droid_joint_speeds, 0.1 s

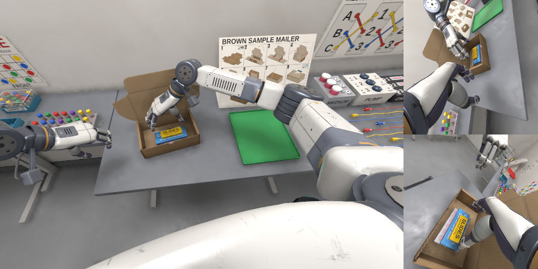R joints 64 28 -70 84 91 -66 -43, 549 -28 102, 0 0 -100, 0 100 0, 96, tips 15 -11 124, 21 104 124, 4 105 125, -13 105 122, -27 101 104. L joints 38 62 -42 119 79 -60 -28, 479 202 147, 18 1 -98, -35 94 -6, 45, tips 15 -17 125, 24 -77 125, 6 -77 125, -10 -40 66, -22 -39 60. Torso joints 712. Base. Head -19 55. Camera 119 -23 613, 55 -18 -82, -32 -95 0

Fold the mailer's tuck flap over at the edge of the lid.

[0.07, 0.25, 0.05, 0.59, -0.40, 0.21, 1.12, 0.02, -0.002, 0.042, 0.009, 0.000, -0.030, 0.000, 0.000, -0.018, 0.000, 0.000, -0.030, 0.000, 0.010, -0.020, 0.010, 0.00, 0.00, 0.00, 0.01, 0.00, 0.00, 0.01, 0.52, 0.000, 0.000, 0.000, 0.000, 0.000, 0.000, 0.000, 0.000, 0.000, 0.000, 0.000, 0.000, 0.000, 0.000, 0.000, -0.001, 0.000, 0.000, 0.00, 0.00, 0.00]
